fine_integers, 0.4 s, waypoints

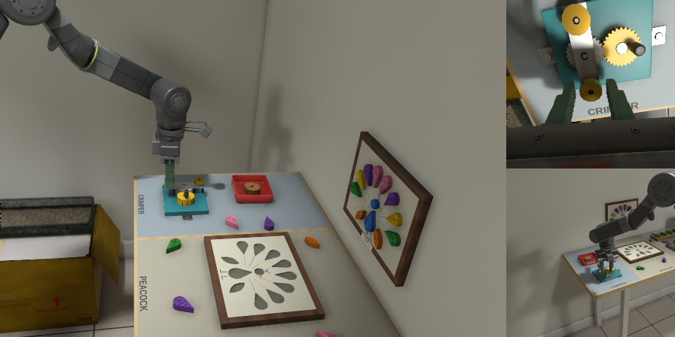R 560 341 57, 0 -1 -100, 18 -98 1, 37. Camera 771 -696 680, 0 88 -48, 99 5 10
55963,34145,5728,31221,2860,-65,3719

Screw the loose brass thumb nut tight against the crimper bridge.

55971,34143,5734,31234,2777,-61,1319
